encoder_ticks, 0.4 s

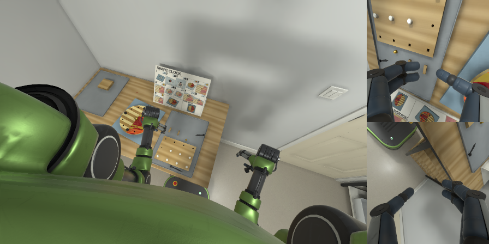R joints 11 -14 110 -14 -102 -69, 384 -252 978, 24 35 -91, 52 74 42, 56, tips 0 -37 145, 12 36 147, -12 36 147. L joints 16 -9 102 -19 -89 -101, 394 299 955, 3 -34 -94, -8 93 -34, 29, tips 0 23 130, 12 -22 130, -12 -22 130. Torso joints 842. Base. Camera 92 22 1828, 43 16 -89, 34 -94 0
2177,1891,3299,1890,888,1267,56,0,-37,145,12,36,147,-12,36,147,2229,1948,3209,1827,1033,896,29,0,23,130,12,-22,130,-12,-22,130,842,0,0,2048

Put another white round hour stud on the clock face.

2176,1892,3298,1890,888,1267,56,0,-37,145,12,36,147,-12,36,147,2019,1802,3289,1805,1022,1115,28,0,24,130,12,-22,130,-12,-23,130,842,0,0,2048
